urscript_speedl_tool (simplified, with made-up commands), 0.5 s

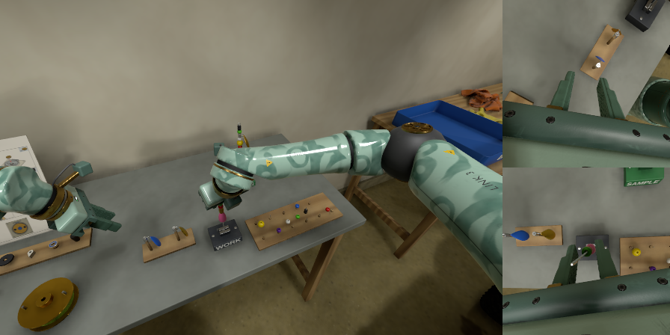R -82 450 379, -26 89 38, 83 1 55, 27. L -345 458 321, 33 89 31, 68 0 -73, 35. Base. Camera 1464, 0 66 75, 100 0 0

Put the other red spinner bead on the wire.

right: speedl(in_tool([-0.058, 0.013, -0.025, 0.01, 0.00, -0.01]), a=5)
right: rq_move(200)
left: speedl(in_tool([0.000, 0.000, 0.000, 0.00, 0.00, 0.00]), a=5)
left: rq_move(175)
set_base([0.000, 0.000, 0.000])
